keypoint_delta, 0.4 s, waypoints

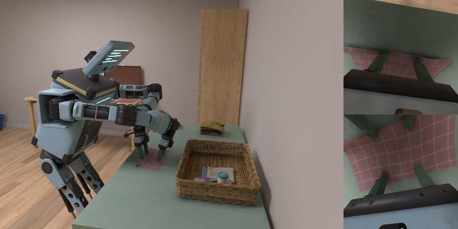R -55 601 1338, -27 96 7, 26 1 97, 68. L -156 605 1364, 17 98 -6, 27 1 96, 67. Base. Camera 622, 0 25 97, 100 -1 0

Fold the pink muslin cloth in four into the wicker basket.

R499505500 L501505500 B500500500
